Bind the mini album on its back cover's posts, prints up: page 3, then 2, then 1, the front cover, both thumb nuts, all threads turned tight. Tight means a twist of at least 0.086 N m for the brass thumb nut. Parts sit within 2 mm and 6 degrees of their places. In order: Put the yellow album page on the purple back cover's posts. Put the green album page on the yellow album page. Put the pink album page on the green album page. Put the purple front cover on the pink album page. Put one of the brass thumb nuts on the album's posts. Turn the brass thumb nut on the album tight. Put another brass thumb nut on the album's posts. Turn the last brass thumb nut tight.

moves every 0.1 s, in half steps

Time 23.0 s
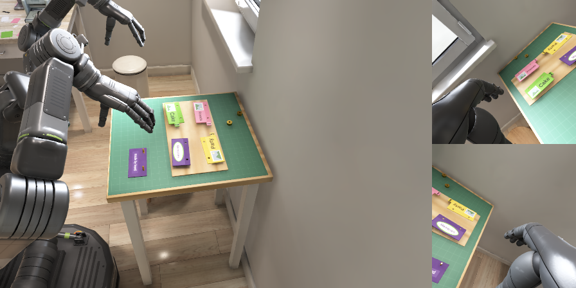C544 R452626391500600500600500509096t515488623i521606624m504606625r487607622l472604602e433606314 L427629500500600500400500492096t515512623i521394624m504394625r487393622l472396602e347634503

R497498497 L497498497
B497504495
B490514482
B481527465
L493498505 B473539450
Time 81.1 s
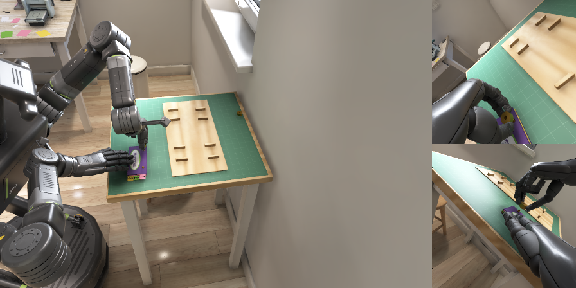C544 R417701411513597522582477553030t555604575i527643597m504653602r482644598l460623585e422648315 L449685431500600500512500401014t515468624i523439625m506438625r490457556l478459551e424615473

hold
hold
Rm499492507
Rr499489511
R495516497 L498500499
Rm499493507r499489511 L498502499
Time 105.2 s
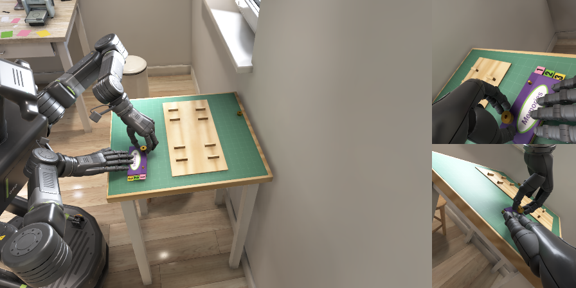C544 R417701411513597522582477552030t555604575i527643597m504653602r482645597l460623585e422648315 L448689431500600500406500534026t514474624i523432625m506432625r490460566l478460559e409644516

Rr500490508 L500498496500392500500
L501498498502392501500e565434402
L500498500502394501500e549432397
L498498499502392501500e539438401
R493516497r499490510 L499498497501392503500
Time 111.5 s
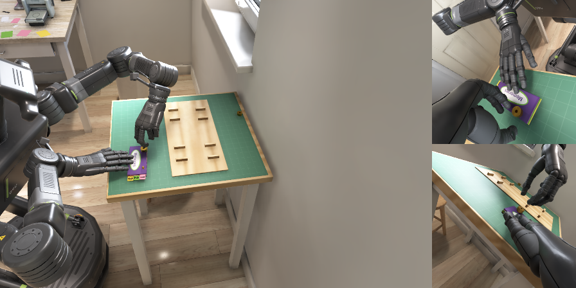C544 R417701411513597522582477552030t555604575i527643597m504654602r482645597l460623585e422648315 L454680435500600499533501594030t517476624i524430625m506431625r490458560l479461554e418654512

L552498536501428503500t498501500r500500504e466504528
L555498538501424503500r500500502l501500502e468502525
L557500538500424504500r500500502e472502522
L555498538499424502500l500500502e473500518
L554500539499422502500r500501501e477502516
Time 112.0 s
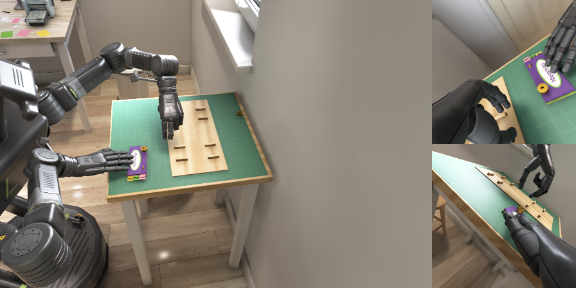C544 R417701411513597522582477552030t555604575i527643597m504654602r482645597l460623585e422649315 L469681445496600498466500594032t515477624i523430625m506430625r490459565l479461558e410654518

Rm499487512 L555496538499422502500r500501501e484498510
L555500538499424502500r500501501e491496505
L555500538499424502500e495494502
L554500539497424501500e501492498
L553498537497424501500
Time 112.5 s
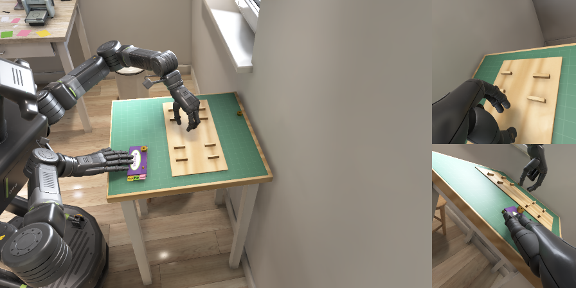C544 R417701411513597522582477552030t555604575i527643597m504653602r482645597l460623585e422648315 L484681455497600494413500550032t515477624i523430625m506430625r490460566l478461559e407653520

Rm500487512 L555498538497422501500
L555500538497422501500
L553500537498422499500
L553500537498422499500e530476470
L553498537498424499500
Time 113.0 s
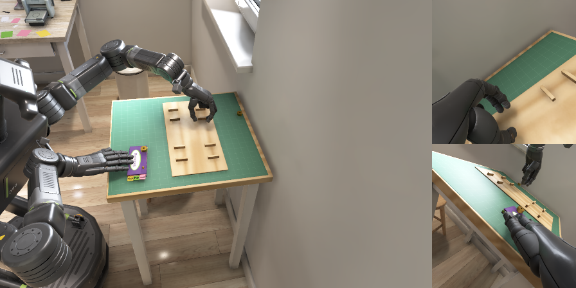C544 R417701411513597522582477552030t555604575i527643597m505653602r482645597l460623585e422648315 L497681465502599490401500488032t515477624i523430625m506430625r490460566l478461559e413649515

L554498539498424499500
L553500537498422499500
L552500536497422496500
L552498534497424496500e554482435
Rm499487513 L552500534499430497500
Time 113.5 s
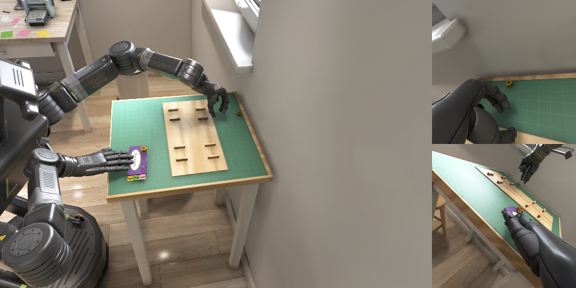C544 R417701411513597522582477552030t555604575i527643597m505653602r483645597l460623585e422648315 L512681475510599491432500427032t515477624i523430625m506430625r490460566l478461559e425645502

L556504536501440498500
L559514539501452498500
L557518538501470498500
L551518533501484498500
L541516526
